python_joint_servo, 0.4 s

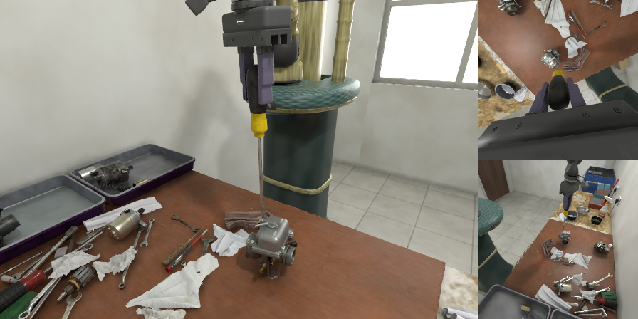R joints -27 34 -3 86 4 61 41, 544 236 345, -1 4 -100, -32 -95 -3, 33. Torso joints 724. Camera 924 499 437, -71 -57 -41, -61 79 -3
arm.servo_j([-0.475, 0.585, -0.056, 1.492, 0.078, 1.060, 0.711])
arm.gripper.move(0.033)
torso.move(0.724)

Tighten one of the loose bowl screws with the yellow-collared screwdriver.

arm.servo_j([-0.582, 0.589, -0.207, 1.500, 0.160, 1.060, 1.250])
arm.gripper.move(0.023)
